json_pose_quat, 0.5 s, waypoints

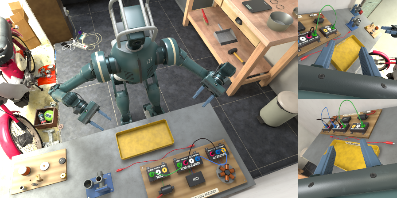R 407 -248 222, 68 66 -33, 60 -76 -27, 50. L 448 222 291, 44 -83 -35, -78 -54 30, 50. Base. Camera 806 -147 1050, -49 15 -86, 28 96 1
{"right": {"position": [0.407, -0.248, 0.222], "rotation": [0.293, -0.792, -0.191, -0.500], "gripper": 0.050}, "left": {"position": [0.448, 0.222, 0.291], "rotation": [0.369, 0.764, -0.304, 0.433], "gripper": 0.050}, "base": [0.000, 0.000, 0.000]}

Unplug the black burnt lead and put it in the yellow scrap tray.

{"right": {"position": [0.450, -0.172, 0.192], "rotation": [0.230, -0.826, -0.152, -0.492], "gripper": 0.043}, "left": {"position": [0.482, 0.230, 0.246], "rotation": [0.295, 0.811, -0.242, 0.444], "gripper": 0.044}}
